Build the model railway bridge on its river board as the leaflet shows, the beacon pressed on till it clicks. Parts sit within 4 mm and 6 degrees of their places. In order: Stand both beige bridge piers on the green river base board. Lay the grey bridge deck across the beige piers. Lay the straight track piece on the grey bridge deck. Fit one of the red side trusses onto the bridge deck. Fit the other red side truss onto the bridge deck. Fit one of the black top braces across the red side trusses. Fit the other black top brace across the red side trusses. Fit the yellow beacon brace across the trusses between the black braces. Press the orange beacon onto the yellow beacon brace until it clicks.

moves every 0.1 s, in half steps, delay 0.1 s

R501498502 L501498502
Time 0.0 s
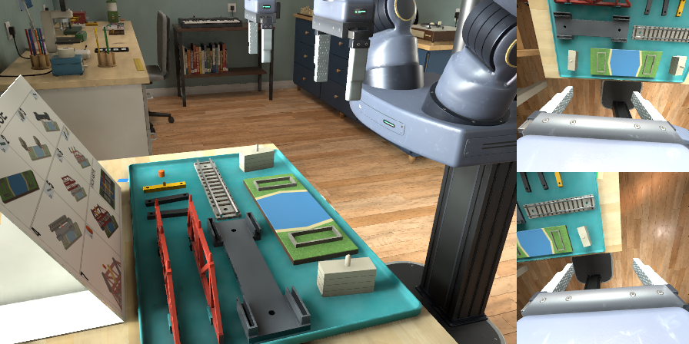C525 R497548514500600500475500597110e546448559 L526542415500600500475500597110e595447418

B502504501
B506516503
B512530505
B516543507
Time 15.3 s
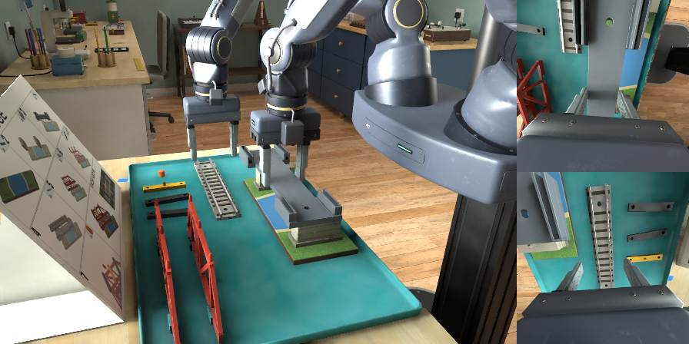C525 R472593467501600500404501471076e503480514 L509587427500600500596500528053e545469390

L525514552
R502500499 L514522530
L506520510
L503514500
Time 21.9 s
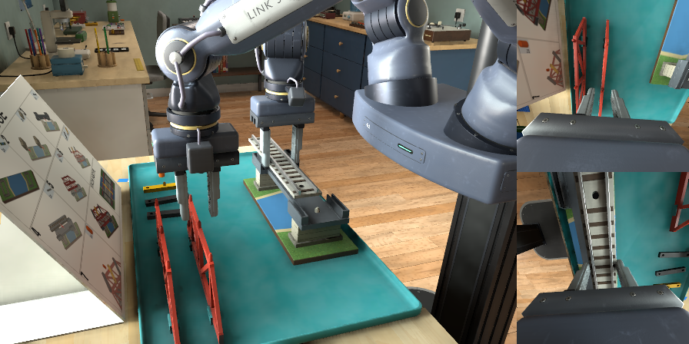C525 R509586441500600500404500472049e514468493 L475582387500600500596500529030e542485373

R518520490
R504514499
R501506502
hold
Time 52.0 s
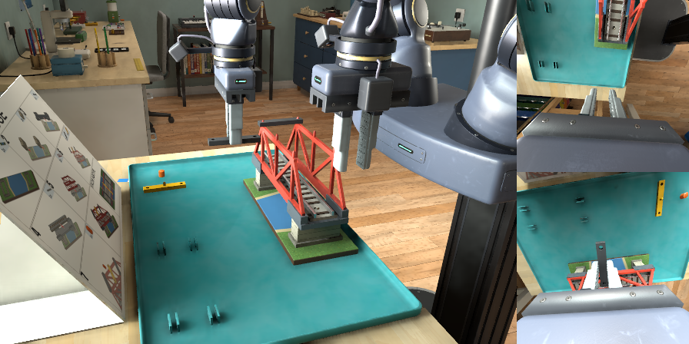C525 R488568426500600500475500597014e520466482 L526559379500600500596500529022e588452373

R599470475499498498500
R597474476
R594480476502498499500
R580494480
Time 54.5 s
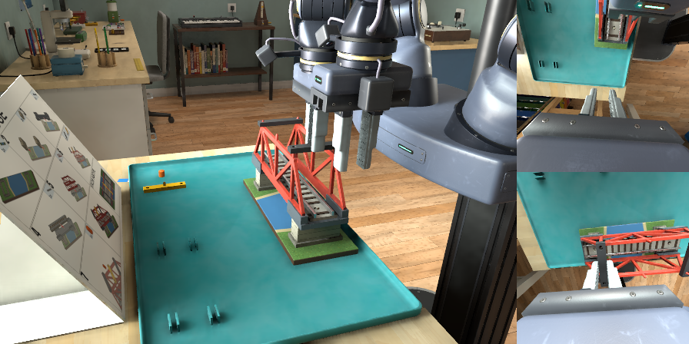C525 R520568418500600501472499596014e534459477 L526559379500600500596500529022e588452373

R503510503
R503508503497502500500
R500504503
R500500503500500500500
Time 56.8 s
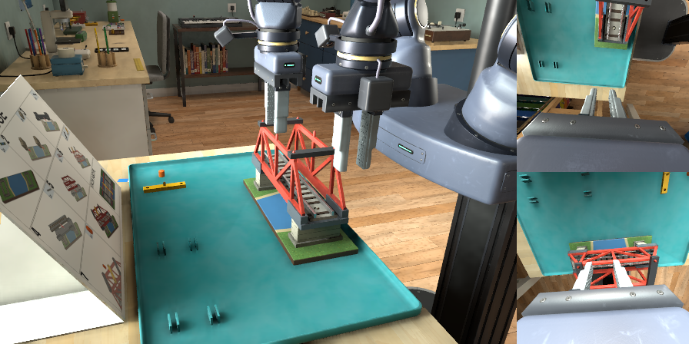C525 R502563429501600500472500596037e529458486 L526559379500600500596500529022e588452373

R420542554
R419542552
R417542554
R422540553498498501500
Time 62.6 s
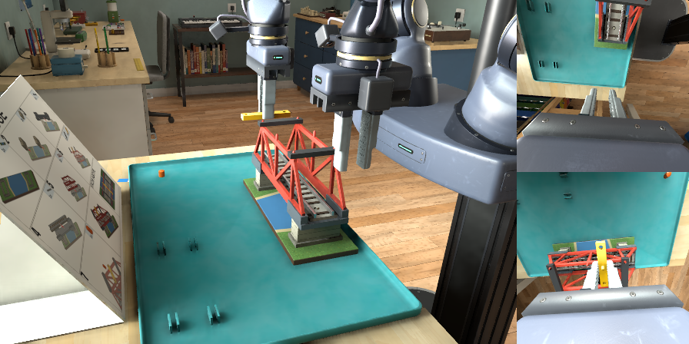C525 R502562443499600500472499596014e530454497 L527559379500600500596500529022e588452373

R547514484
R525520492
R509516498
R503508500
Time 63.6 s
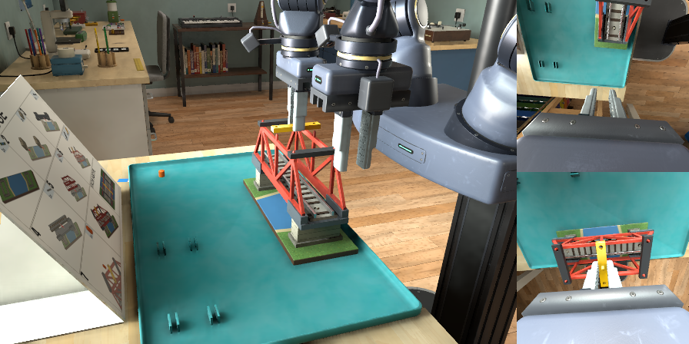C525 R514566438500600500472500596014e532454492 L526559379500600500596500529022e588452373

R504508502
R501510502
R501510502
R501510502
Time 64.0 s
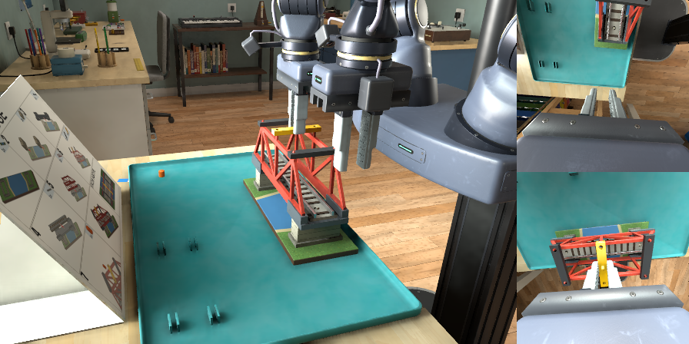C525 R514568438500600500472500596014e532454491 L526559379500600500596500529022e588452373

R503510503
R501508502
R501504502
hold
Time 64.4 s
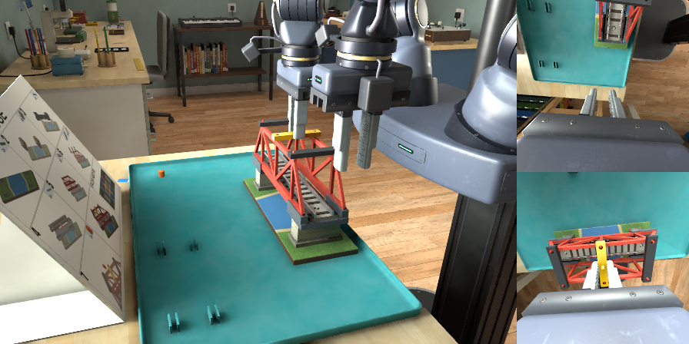C525 R514570439500600500472500596014e531455490 L526559379500600500596500529022e588452373

hold
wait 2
R501500502500500500517
hold
hold
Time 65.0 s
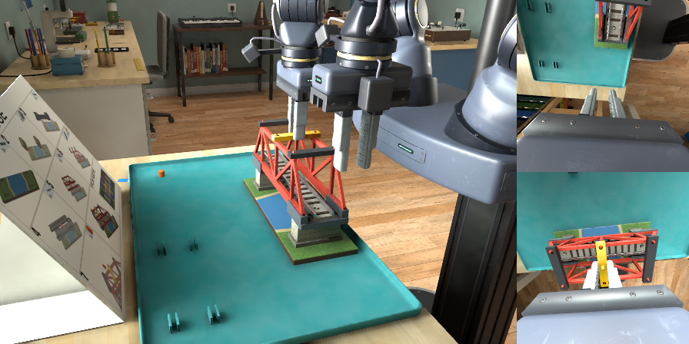C525 R514570439500600500472500596017e531455490 L526559379500600500596500529022e588452373

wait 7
R500498503
hold
hold
R503500503
hold
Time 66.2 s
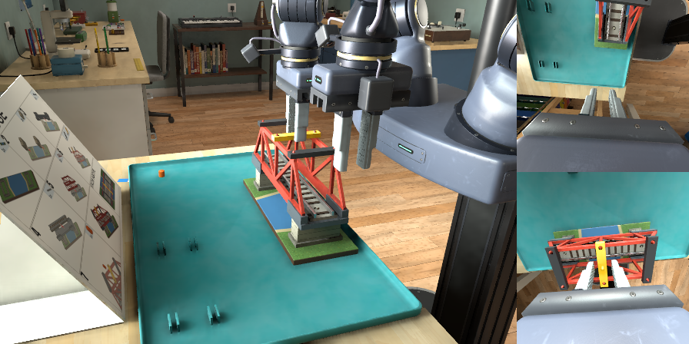C525 R514570439500600500472500596031e531455490 L526559379500600500596500529022e588452373

R501496502
R501482502
R498464504
R482444513
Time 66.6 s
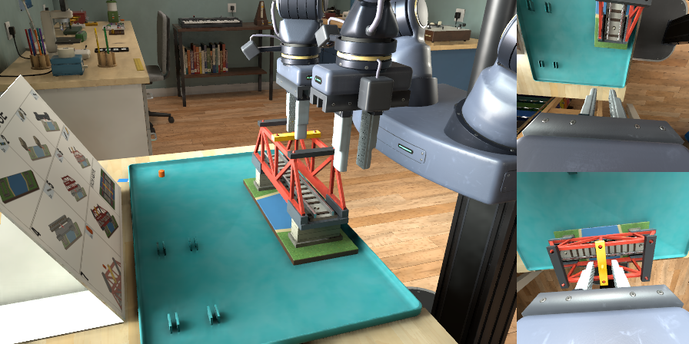C525 R514568439500600500472500596031e532455491 L526559379500600500596500529022e588452373

R462438524500500500504
R437470540
R417510551
R410538555
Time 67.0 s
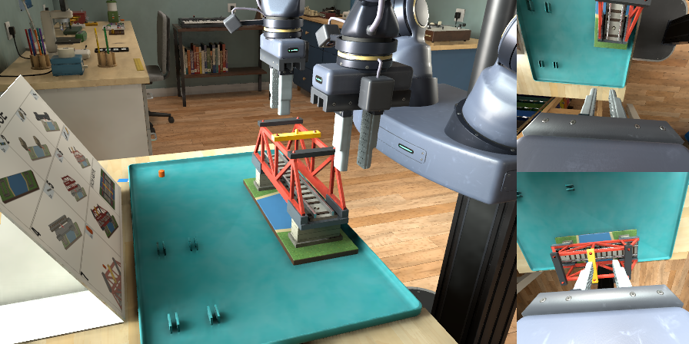C525 R504560445500600500472500596035e533452499 L527559379500600500596500529022e588452373

R413546555e449534517
R414548553
R414550553
R416550552
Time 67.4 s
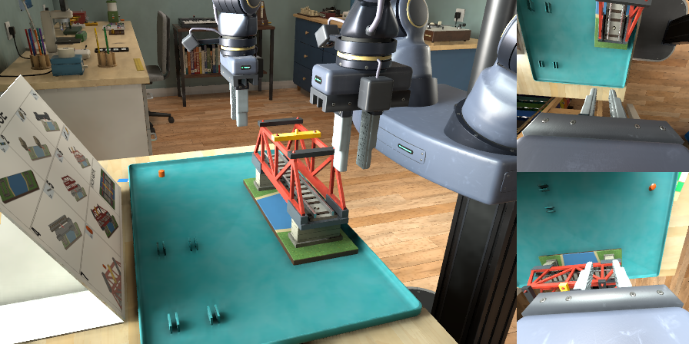C525 R485570456501600500472500596035e522459502 L526559379500600500596500529022e588452373

R414550553
R415548551
R415548551
R416550552498498501500
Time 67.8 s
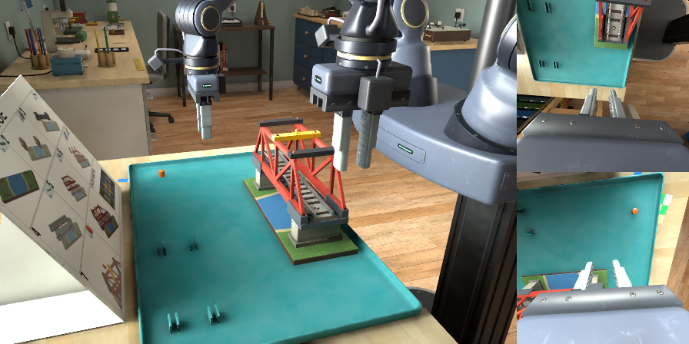C525 R466581466501600500472500596035e512469505 L526559379500600500596500529022e588452373

R416550552
R417552551
R422554547
R439554536
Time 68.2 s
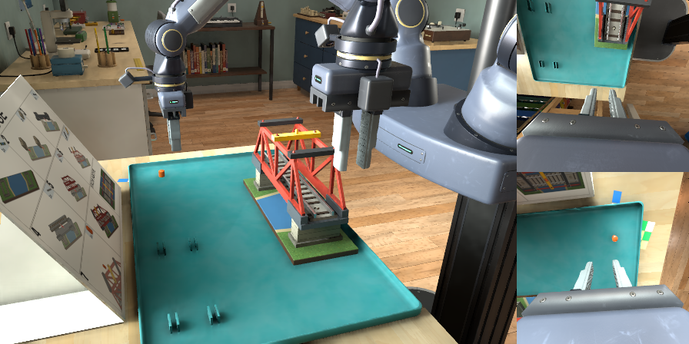C525 R448592477501600500471501596035e502483508 L526559379500600500596500529022e588452373

R458550525
R477540514
R494528505
R500514500
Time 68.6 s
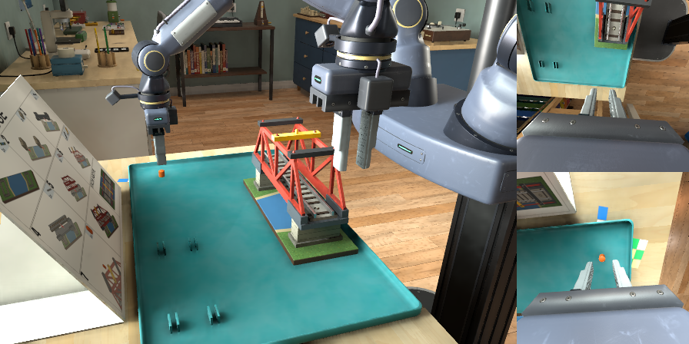C525 R440602482501600499471501596035e496495509 L526559379500600500596500529022e588452373

R502504499501500502500
hold
hold
hold
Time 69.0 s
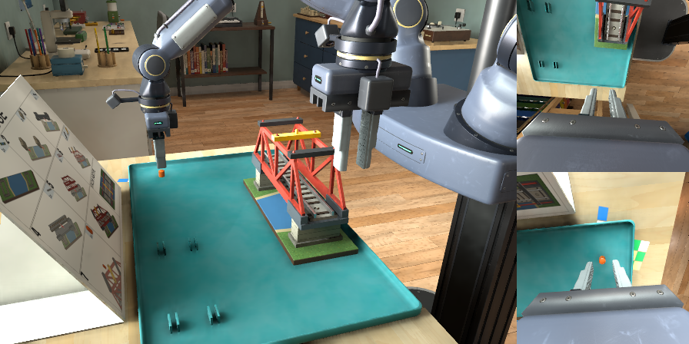C525 R440604482500600500471500596035e495496508 L526559379500600500596500529022e588452373

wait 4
R502508499
R502518499
R503528500
R503528500500500500464
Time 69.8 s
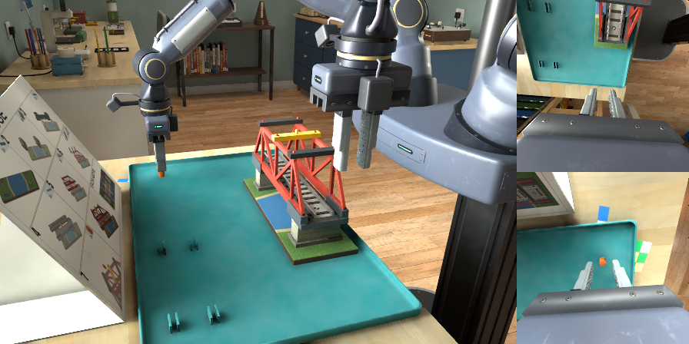C525 R440606481500600500471500596035e495498508 L526559379500600500596500529022e588452373

R501520502
R501510502
R501504502
hold
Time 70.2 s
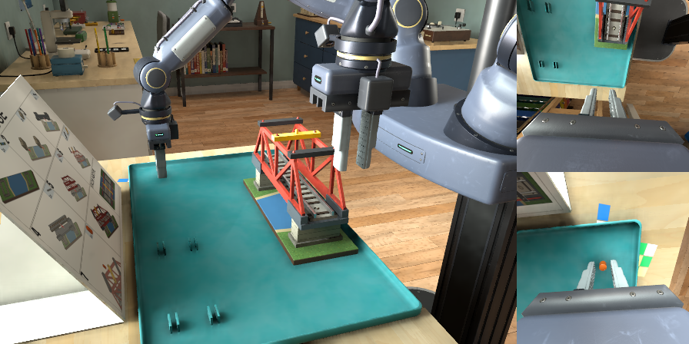C525 R440610481500600500471500596021e494501507 L526559379500600500596500529022e588452373

hold
hold
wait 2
R503484500
R504464499
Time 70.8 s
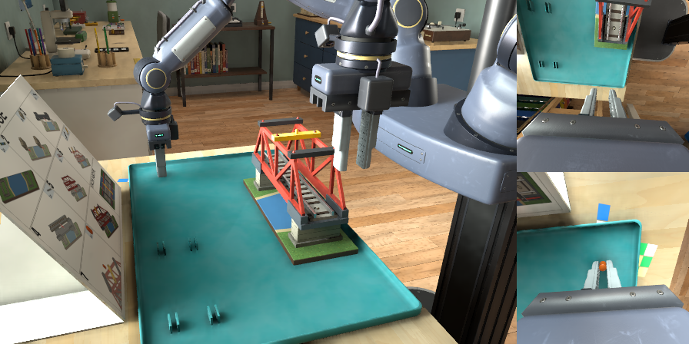C525 R440610481500600500471500596013e494501507 L526559379500600500596500529022e588452373

R516440492
R531426481
R551426470
R567430462
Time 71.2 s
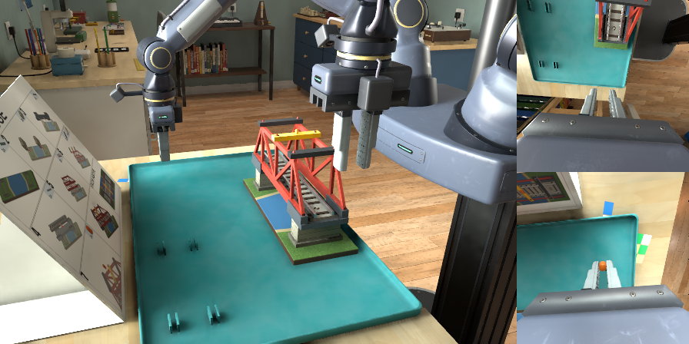C525 R444597479500600500471500596013e497491508 L526559379500600500596500529022e588452373

R576440457e539432494
R579446457e539440494
R581450456
R582448452
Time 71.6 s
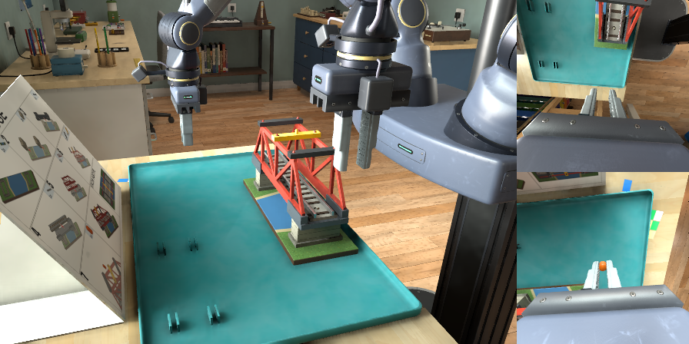C525 R460585470500600500471500596013e506476506 L526559379500600500596500529022e588452373

R582448452
R581448456
R582448455
R582448455
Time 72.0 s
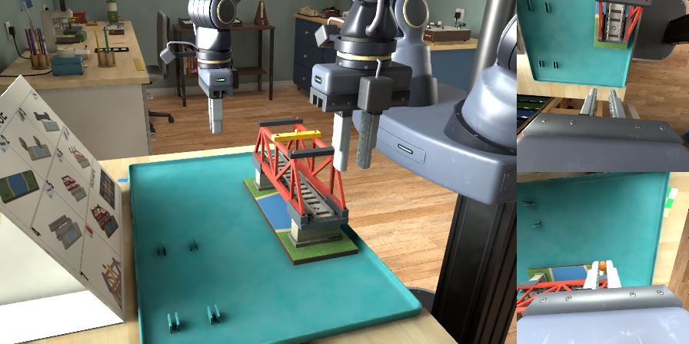C525 R477574460500600500471500596013e516465503 L526559379500600500596500529022e588452373

R582448455
R584448453
R582450452
R579452454
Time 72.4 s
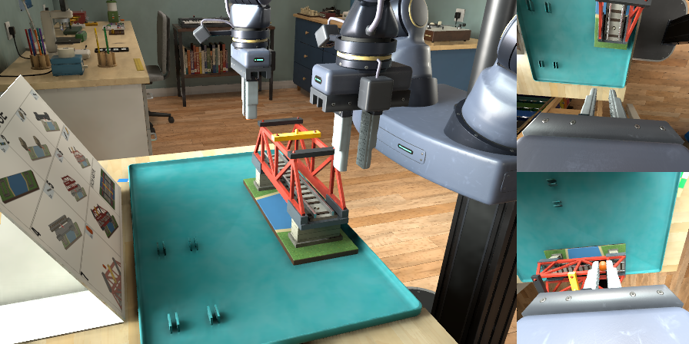C525 R494563450500600500471500596013e526456501 L526559379500600500596500529022e588452373

R582460455
R581474456
R561504467
R539530481
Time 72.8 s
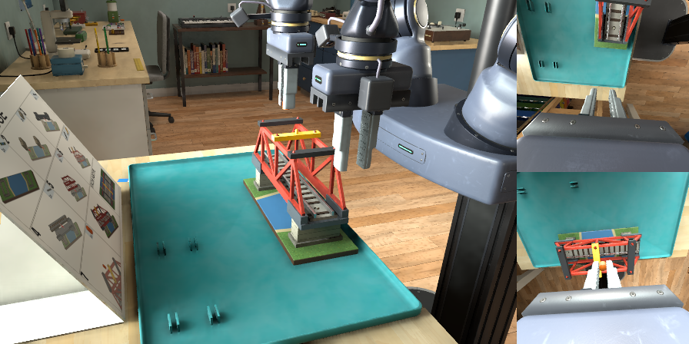C525 R511557440500600500471500596013e535451499 L527559379500600500596500529022e588452373

R516536492
R506530498
R501516502
R500506503
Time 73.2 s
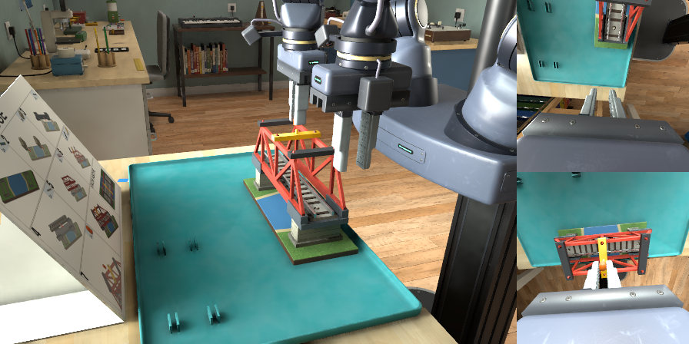C525 R514564438500600500471500596013e534453493 L526559379500600500596500529022e588452373

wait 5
R503500503
hold
hold
hold
R503502503
R503504503
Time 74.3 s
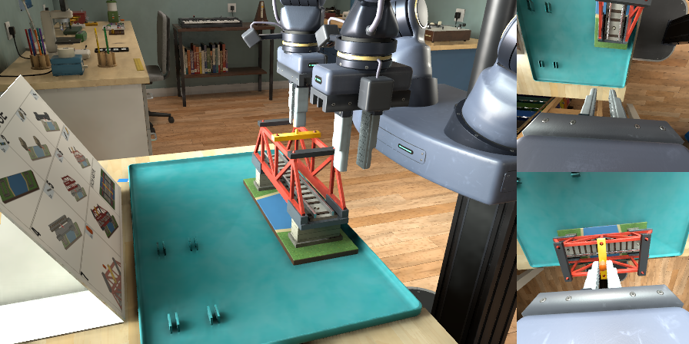C525 R514564438500600500471500596013e533453493 L526559379500600500596500529022e588452373

R503508503
R501512502
R501514502
R501512502
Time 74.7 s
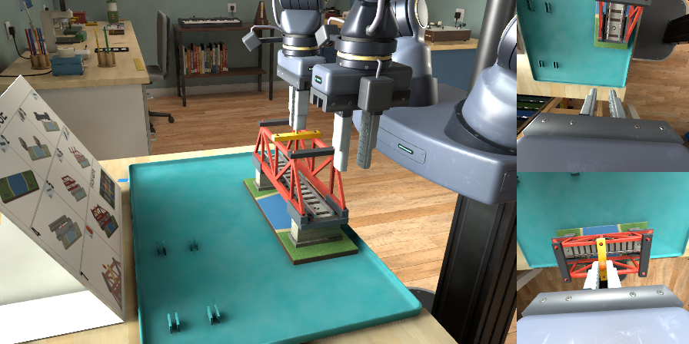C525 R514566439500600500471500596013e533453492 L526559379500600500596500529022e588452373

R501512502
R501512502
R503514503
R503516503
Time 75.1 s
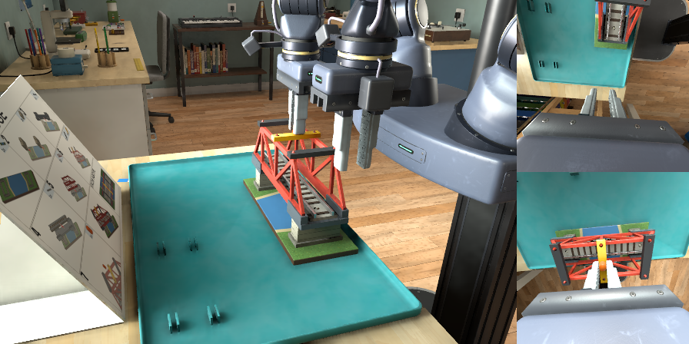C525 R514568439500600500471500596013e532454491 L527559379500600500596500529022e588452373

R503516503
R503514503
R503506503
R503498503
R503494503
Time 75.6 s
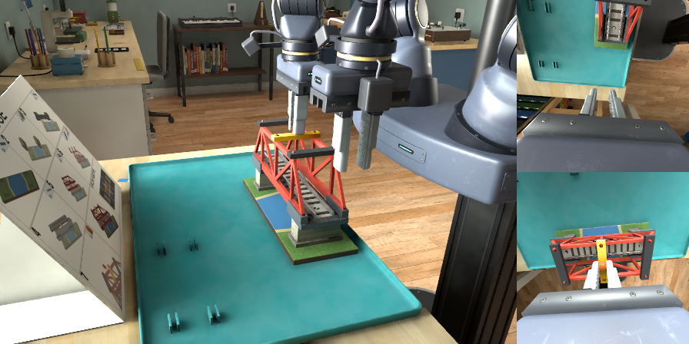C525 R514568438500600500471500596013e532454491 L526559379500600500596500529022e588452373

R503492503
hold
hold
R501498502
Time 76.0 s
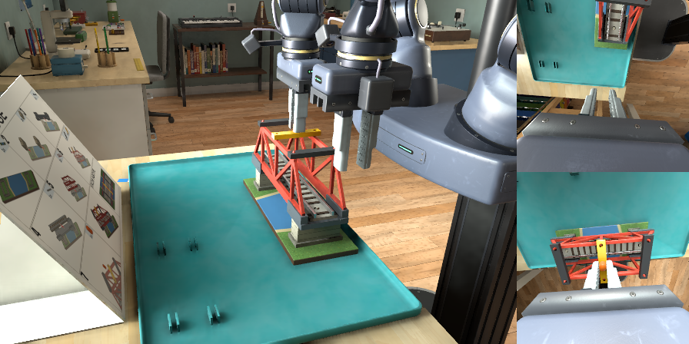C525 R514567439500600500471500596013e533454492 L526559379500600500596500529022e588452373

hold
hold
R501502502
R501506502
R501506502
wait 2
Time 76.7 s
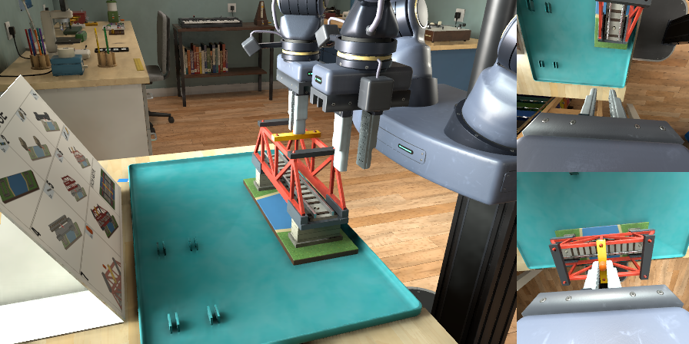C525 R514568439500600500471500596013e532454491 L526559379500600500596500529022e588452373

R503500503500500500517
hold
hold
hold
hold
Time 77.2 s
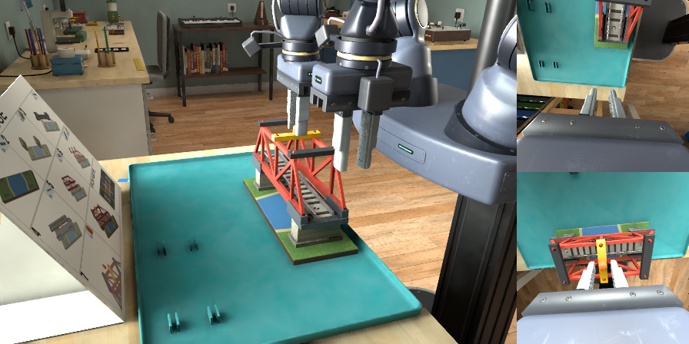C525 R514568439500600500471500596030e532454491 L526559379500600500596500529022e588452373

hold
R501490502
R501476502
R502454512
R503432531
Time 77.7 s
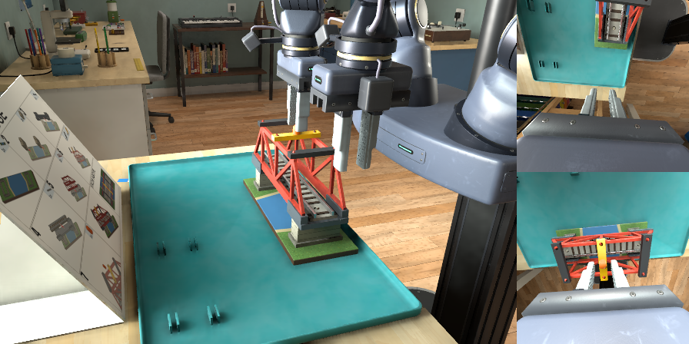C525 R514565439500600500471500596030e533453492 L526559379500600500596500529022e588452373

R504426554
R503436576
R504450583
R503462576
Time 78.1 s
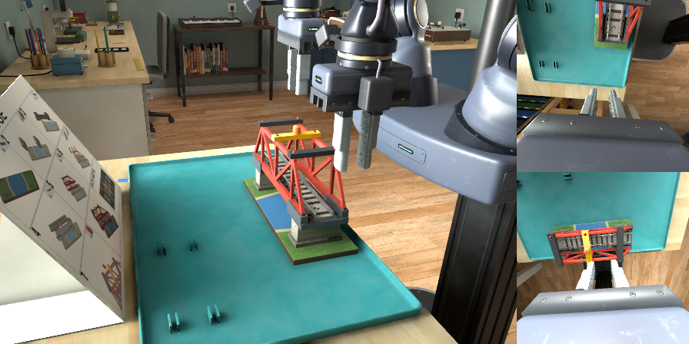C525 R514550451500600500471500596030e541447507 L527559379500600500596500529022e588452373

R503474557
R504484539
R502492522
hold
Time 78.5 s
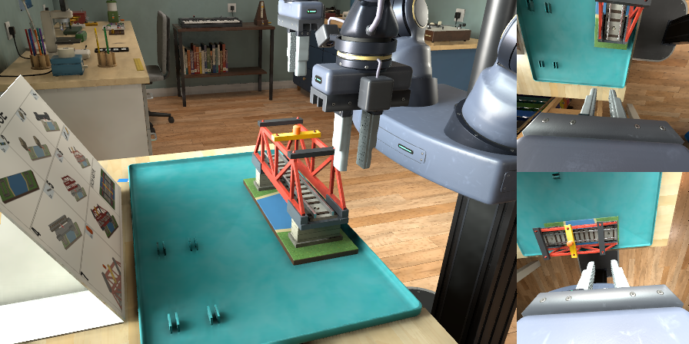C525 R515546462500600500471500596030e548445519 L526559379500600500596500529022e588452373

R503498503
hold
hold
hold
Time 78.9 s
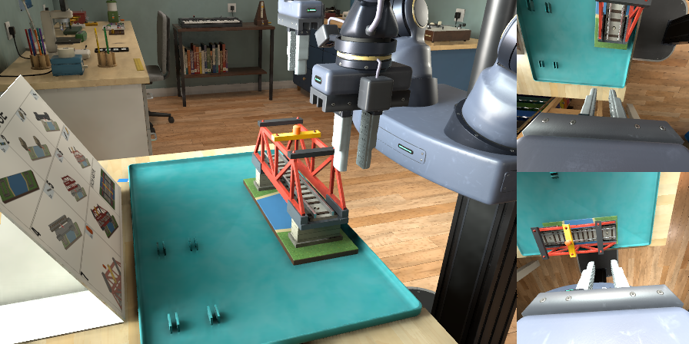C525 R515545463500600500471500596030e548445520 L526559379500600500596500529022e588452373

hold
hold
hold
hold
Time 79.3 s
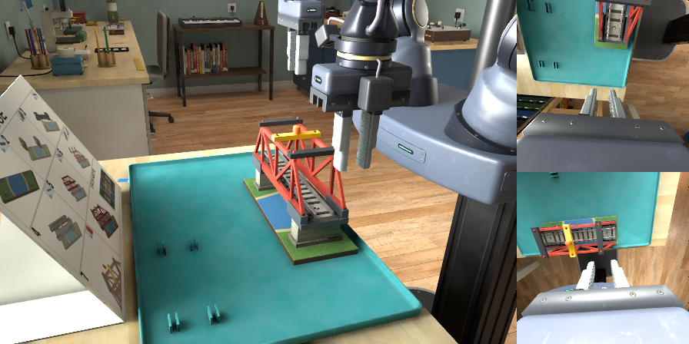C525 R515545462500600500471500596030e548445520 L526559379500600500596500529022e588452373

done
